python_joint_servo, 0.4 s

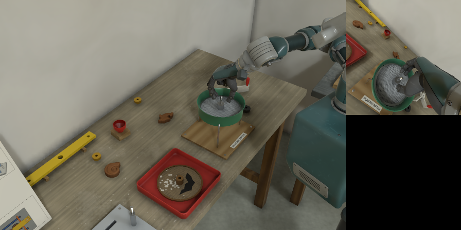R joints 91 39 -81 128 -118 81 -115, 456 8 164, 1 0 -100, 91 41 1, 34, tips 14 22 124, 24 71 125, 6 72 125, -10 40 65, -21 39 59. Torso joints 589. Base. Camera -253 721 935, 62 -44 -65, -60 -80 -2
arm.servo_j([1.581, 0.679, -1.411, 2.227, -2.059, 1.419, -1.999])
arm.gripper.move(0.034)
arm.move_thumb(0.014, 0.022, 0.124)
arm.move_index(0.024, 0.071, 0.125)
arm.move_middle(0.006, 0.072, 0.125)
arm.move_ring(-0.010, 0.040, 0.065)
arm.move_little(-0.021, 0.039, 0.059)
torso.move(0.589)
base.move(0.000, 0.000, 0.000)

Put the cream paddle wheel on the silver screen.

arm.servo_j([1.613, 0.796, -1.354, 2.152, -1.953, 1.388, -2.166])
arm.gripper.move(0.043)
arm.move_thumb(0.014, 0.018, 0.124)
arm.move_index(0.024, 0.076, 0.125)
arm.move_middle(0.006, 0.075, 0.125)
arm.move_ring(-0.010, 0.040, 0.066)
